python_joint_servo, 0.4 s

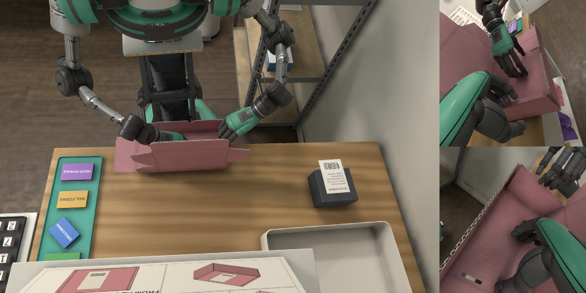R joints 25 21 -36 107 54 -79 -42, 396 1 797, 1 1 -100, 8 100 1, 83, tips 15 -2 124, 21 96 126, 4 96 125, -13 96 122, -27 96 107. L joints 5 43 -1 119 83 -80 -53, 389 194 866, 5 -14 -99, -23 96 -15, 36, tips 15 -21 124, 21 -73 125, 4 -71 124, -12 -74 122, -27 -76 109. Torso joints 251. Base. Camera 818 50 1696, -42 11 -90, 15 99 5
right.servo_j([0.436, 0.362, -0.634, 1.865, 0.938, -1.387, -0.731])
right.gripper.move(0.083)
right.move_thumb(0.015, -0.002, 0.124)
right.move_index(0.021, 0.096, 0.126)
right.move_middle(0.004, 0.096, 0.125)
right.move_ring(-0.013, 0.096, 0.122)
right.move_little(-0.027, 0.096, 0.107)
left.servo_j([0.095, 0.754, -0.018, 2.071, 1.440, -1.400, -0.924])
left.gripper.move(0.036)
left.move_thumb(0.015, -0.021, 0.124)
left.move_index(0.021, -0.073, 0.125)
left.move_middle(0.004, -0.071, 0.124)
left.move_ring(-0.012, -0.074, 0.122)
left.move_little(-0.027, -0.076, 0.109)
torso.move(0.251)
base.move(0.000, 0.000, 0.000)

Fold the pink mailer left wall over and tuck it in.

right.servo_j([0.442, 0.352, -0.644, 1.831, 0.927, -1.383, -0.736])
right.gripper.move(0.084)
right.move_thumb(0.015, 0.000, 0.125)
right.move_index(0.022, 0.096, 0.126)
right.move_middle(0.001, 0.102, 0.126)
right.move_little(-0.027, 0.096, 0.106)
left.servo_j([0.093, 0.745, -0.043, 2.030, 1.423, -1.388, -0.958])
left.gripper.move(0.038)
left.move_middle(0.004, -0.074, 0.125)
torso.move(0.250)
